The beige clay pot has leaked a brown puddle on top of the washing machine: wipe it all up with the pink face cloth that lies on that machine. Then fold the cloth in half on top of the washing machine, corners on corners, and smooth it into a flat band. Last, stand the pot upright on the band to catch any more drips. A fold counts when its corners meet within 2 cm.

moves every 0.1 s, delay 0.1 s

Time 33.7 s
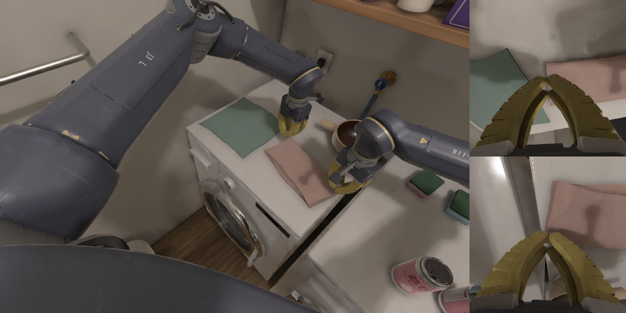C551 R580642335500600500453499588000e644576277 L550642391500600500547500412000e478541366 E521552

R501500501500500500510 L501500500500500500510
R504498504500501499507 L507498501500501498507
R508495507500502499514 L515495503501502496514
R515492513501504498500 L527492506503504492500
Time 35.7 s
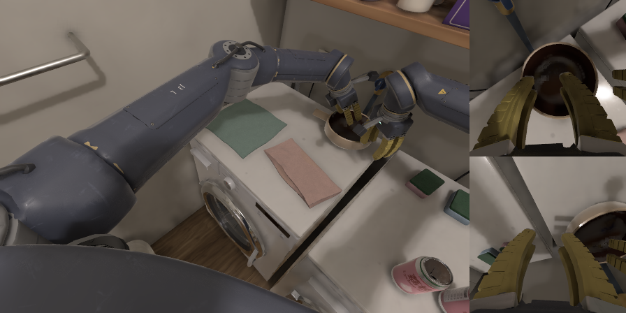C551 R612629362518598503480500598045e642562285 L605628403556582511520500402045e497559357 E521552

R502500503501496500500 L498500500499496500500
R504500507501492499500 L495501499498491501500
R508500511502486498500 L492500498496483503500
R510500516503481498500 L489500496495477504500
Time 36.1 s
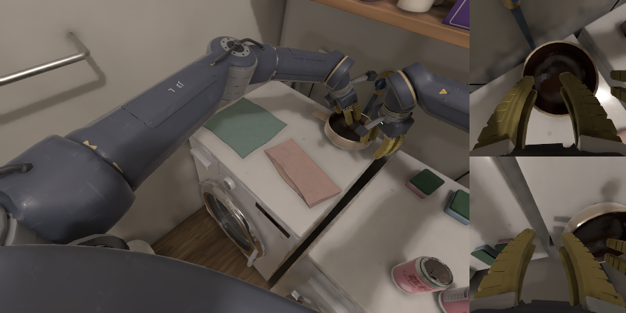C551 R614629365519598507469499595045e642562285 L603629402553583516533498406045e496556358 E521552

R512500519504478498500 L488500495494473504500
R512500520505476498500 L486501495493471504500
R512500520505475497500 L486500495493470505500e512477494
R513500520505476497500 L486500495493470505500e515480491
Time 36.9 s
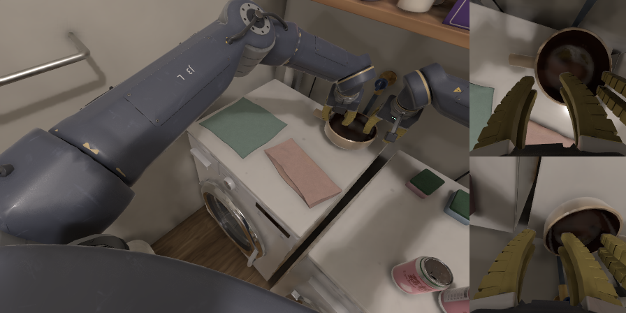C551 R624629382512595530415495552045e643563283 L591629399520593531592492463045e504541354 E521552

R509500513503484498500 L490501497495480503500
R505500509503490499500 L494500498497486503500
R502500504502495499500 L497500498498493502500
hold
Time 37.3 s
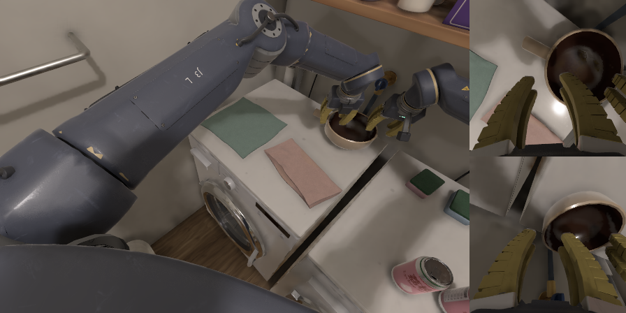C551 R627629386509593535407495536045e643564282 L588629397510595530599494484045e507541352 E521552

hold
hold
R501504502 L501504501
R501509503500500501500 L500510502
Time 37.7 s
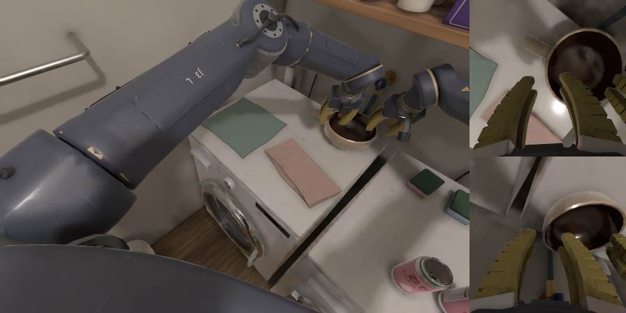C551 R627630387509593536407495536045e643564283 L588630398510595529599494484045e507542352 E521552

R502516505 L501516504
R503519506 L501519505
R502522507 L501521506501500500500e503525498
R502521507 L501521506e502527499
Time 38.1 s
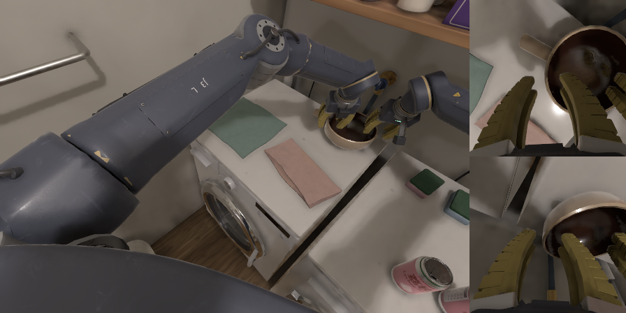C551 R628637389508593535407494536045e641569285 L589637400510595530599495484045e509550351 E521552

R502517506500500500500 L501517505e502521498
R502512504 L501511503
R501506502 L500506502
hold
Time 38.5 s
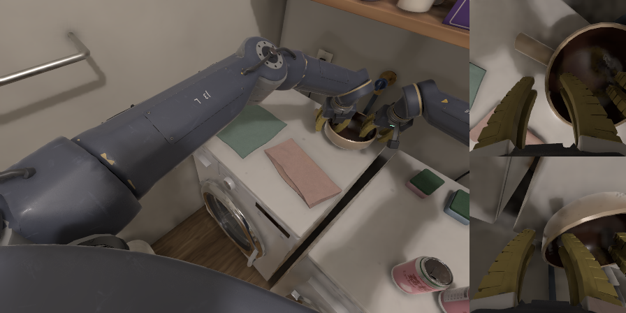C551 R628643391508593535407494536045e638572286 L589642401510595530599495484045e510556350 E521552

L500500500
hold
R500500500500500500460 L500500500500500500460
R500500500500500500460 L500500500500500501460
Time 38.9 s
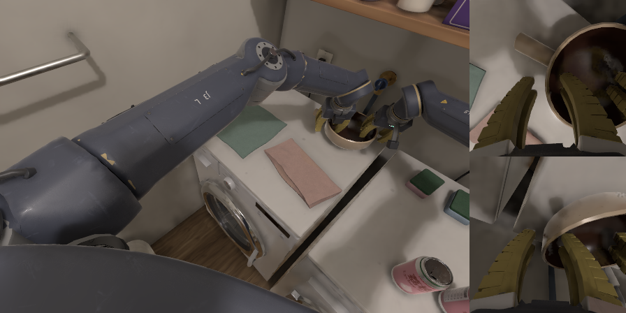C551 R629643391508593535407494536045e639572286 L589642401510595530599495484045e510556350 E521552

R500500500500500500460 L500500499500500500460
L501500499500500500500
R500500500500500500461
L500500500500500500460
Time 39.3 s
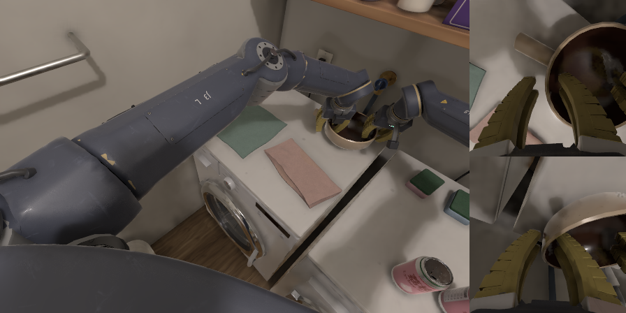C551 R629643391508593535407494536014e639572286 L589643401510595530599495484028e510556350 E521552

hold
hold
L501500500
hold
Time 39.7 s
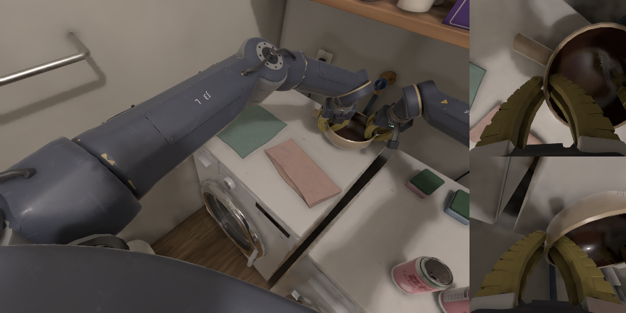C551 R629642391508593535407494537005e639572286 L589642401510595530599495485005e510556350 E521552

hold
hold
R498497499 L500497499
R497493498 L499493499
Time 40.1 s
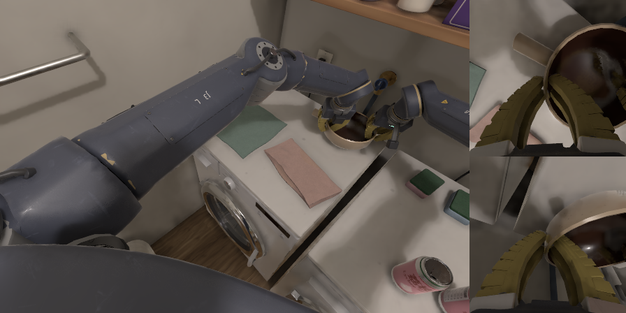C551 R628642390508593535408494538004e639572286 L589642401510595530599495485005e509555350 E521552

R495486497 L497486497
R493480495500499499500 L495480496500503500500
R486479490500500499500 L489478493500504500500
R479481484500501500500 L482480488500505501500
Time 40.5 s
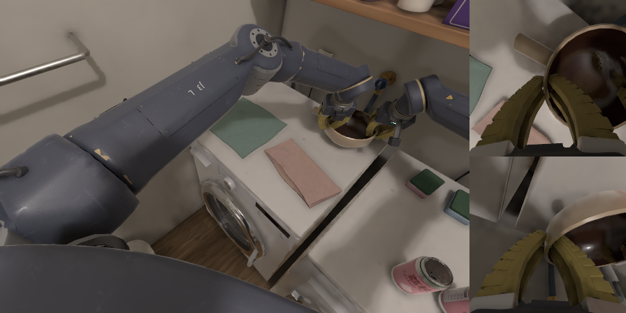C551 R626636388509593535408494539004e641568284 L586636399510595530599494484005e505548353 E521552

R471485477500502500500 L474483483500506501500
R465489471500503500500e509496490 L468488479500507501500
R461494468499503499500e507499491 L463492476500507500500
R460497467499502499500 L462495475499507500500
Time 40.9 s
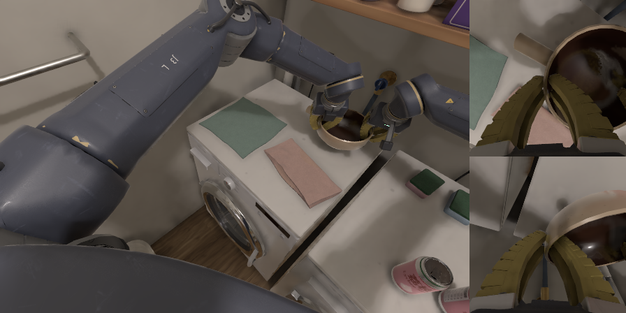C551 R610631375512593535412494546004e645566280 L571632389513595530597494476004e490537361 E521552

R459499467499502500500 L461497474499506501500
R459499466499502500500 L460496474500506501500
R460499467499501500500 L461496474500505501500
R461500468499500499500 L461498475500504501500
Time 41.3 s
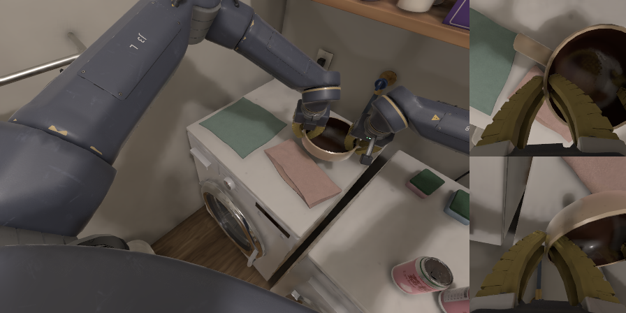C551 R595631363513593534414493551004e645566280 L557631380514595529595495471004e476529365 E521552

R463503469499500499500 L462501476500504501500
R465505471499500499500e493506508 L463503477
R470508474 L468505480499503501500
R476511479 L473508484
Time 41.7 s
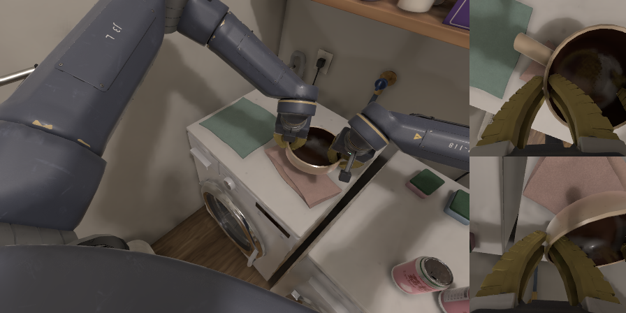C551 R580633351515593534416494554005e642568283 L543633370515595528594495467004e465527367 E521552

R483513484499498500500 L479511488
R489513489e496502504 L485512493
R496513493e497498504 L492511497
R499511497e498497503 L495509500501501500500
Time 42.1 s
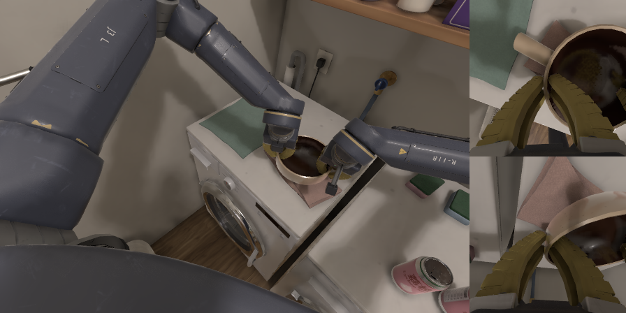C551 R574639347514593533416493554005e640570285 L537639365515595527594495467004e461530368 E521552

R501508498e499498501 L497506502
R502505499 L498503503
hold
hold
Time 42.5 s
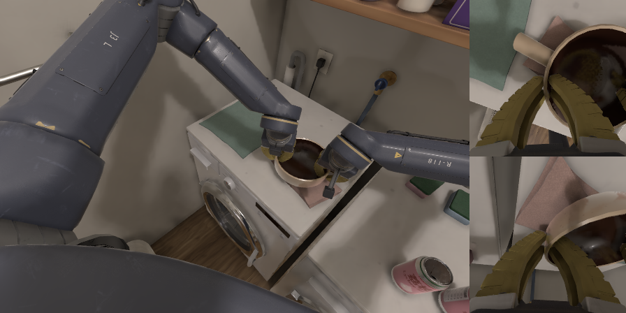C551 R573640347514593534416493554005e639570286 L536640365516595527594494466005e461532368 E521552

L498501503
hold
R500499500500500500500 L500499500500500500500
hold
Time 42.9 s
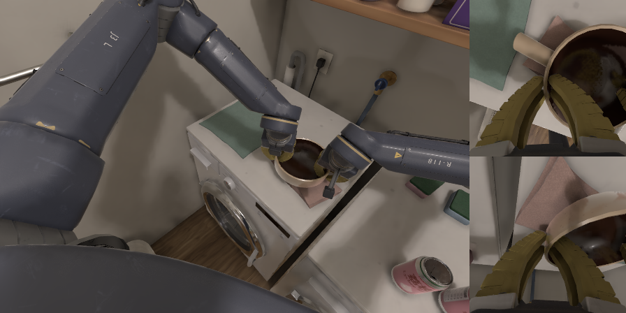C551 R573640347514593534417493555005e639570286 L536640365516595527594494466005e461532368 E521552

hold
hold
R500499500500500500500 L500499500500500500500
hold
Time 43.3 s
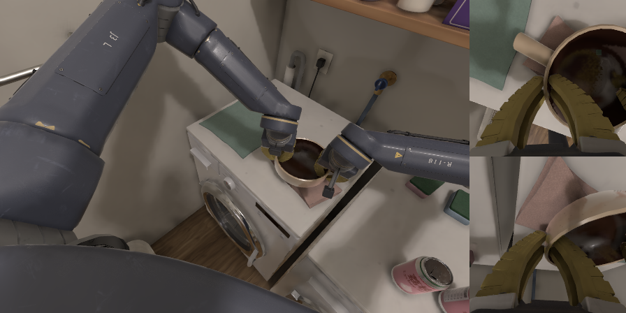C551 R573640347514593534417492556004e639570286 L536640365516595527594494467005e461532368 E521552

hold
R500500500 L500499500
R500500500500499500538 L500499500500500500538
L500501500
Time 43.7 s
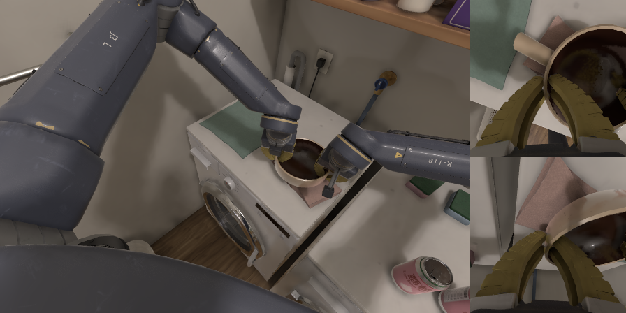C551 R573640347514593534417492556004e639570286 L536640365516595527594494467005e461532368 E521552

hold
L500500500
hold
hold
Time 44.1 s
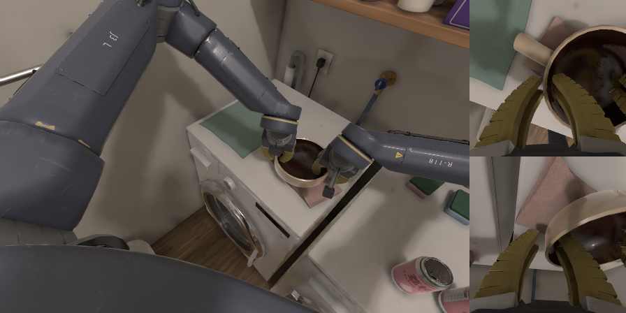C551 R573640347514593534417492555045e640570286 L536640365516595527594494467032e461532368 E521552

hold
hold
hold
hold
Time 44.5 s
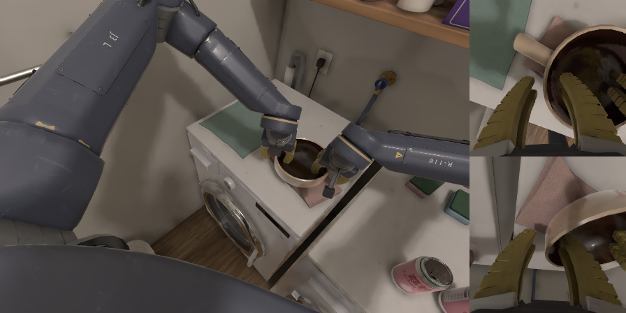C551 R573640347514593534417492555045e640570286 L536640365516595527594494467045e461532368 E521552

R501498499499498499500 L499496501501501501500
R501494498499497498500 L498491501
R500484496499498498500 L497482498
R498474494499499499500 L496473496500501501500
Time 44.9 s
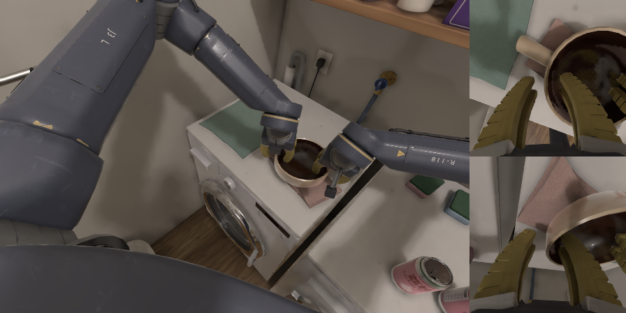C551 R574637346515593533415494553045e640566286 L536636365515595528594495466045e460529368 E521552

R500465493497499501500 L494465496498501502500e491470494
R503461493495499502500 L492460498496500502500e487466493
R507458492493500502500 L489458500494500503500
R510458492491501503500 L487459502493500504500
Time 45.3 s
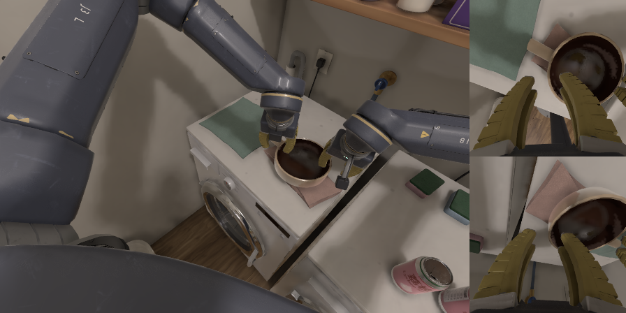C551 R575621343512595528415496552045e642555285 L532620364513596523594496465045e455515365 E521552

R509467494492501503500 L489467503494500504500
R506478497494500502500 L493478503496500503500
R503489499 L497489502
hold
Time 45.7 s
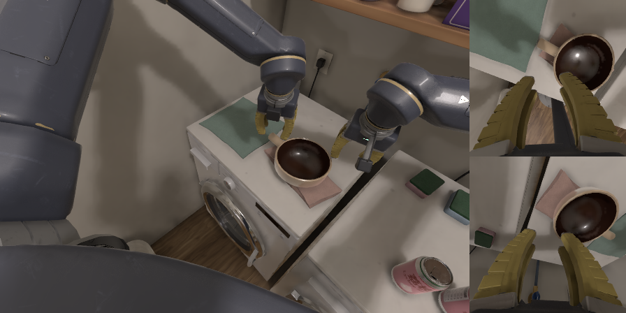C551 R577610341510598520415498553045e644548283 L529610365509598518594497465045e449509363 E521552

R501500500
hold
hold
L499500500499500500500
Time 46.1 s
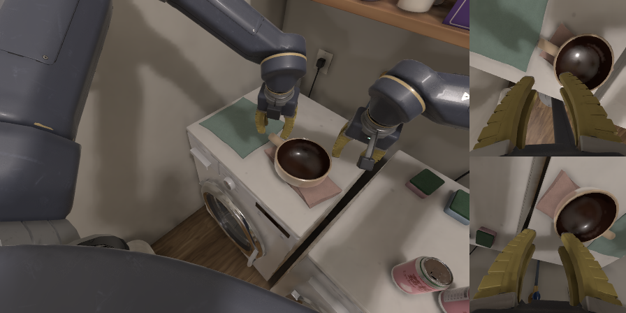C551 R577610341510598520415498553045e644547283 L529610365509598518594498465045e450509363 E521552

hold
L500500500
hold
hold
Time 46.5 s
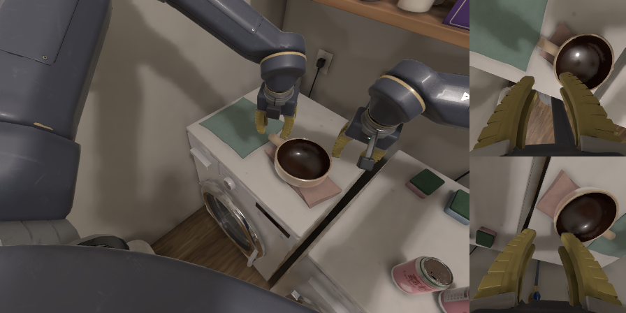C551 R577610341510598520415498553045e644547283 L529610365509598517594497465045e449509364 E521552

hold
hold
hold
hold
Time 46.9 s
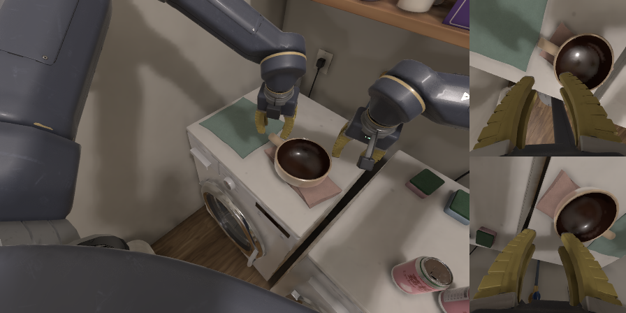C551 R577610341510598520415498553045e644547283 L529610365509598517594497465045e449509363 E521552

hold
hold
hold
hold
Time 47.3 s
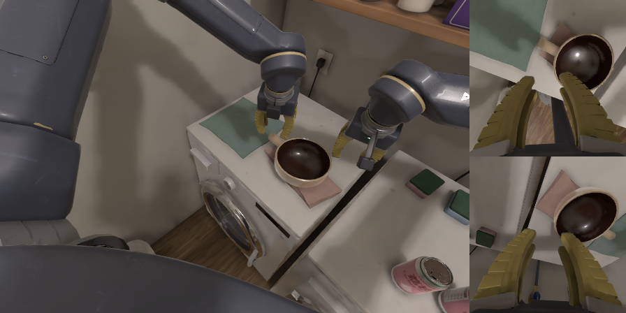C551 R577610341510598520415498553045e644547283 L529610365509598517594497465045e449509364 E521552

done
